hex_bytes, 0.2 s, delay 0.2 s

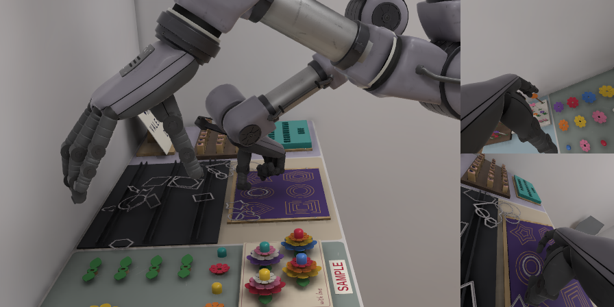R 25 483 1307, -5 100 3, 65 1 76, 29, tips 16 16 109, 24 77 110, 5 44 74, -11 40 66, -27 37 59. L -109 217 640, 0 100 0, 97 0 22, 96, tips 15 12 123, 26 -105 124, 5 -106 125, -16 -106 122, -40 -102 103. Base. Camera 500, -2 30 95, 100 7 0

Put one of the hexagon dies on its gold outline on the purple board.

80979C7D484F7FF3D1B478008008007FF7F1802800800800800800800800800800800800800800800800000800800800800800800800800800800800800800800800800800800
